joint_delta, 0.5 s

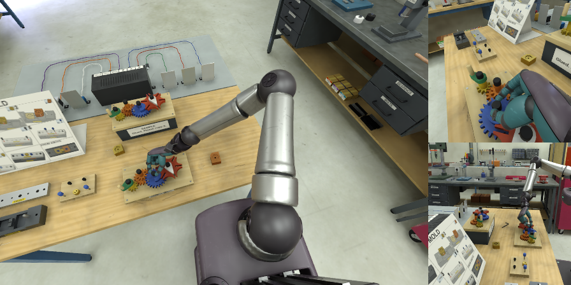R joints 17 75 50 105 23 14 -61, 376 336 90, -55 38 -74, 57 82 0, 6, tips 15 32 124, 15 61 126, 7 44 64, -10 41 57, -21 41 52. Torso joints 765. Base. Camera 11 143 837, 53 -9 -85, -17 -99 0

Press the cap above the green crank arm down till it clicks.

R514473501508502521509513t501492500i500510499m500500504r500500503l500500504 B500500500
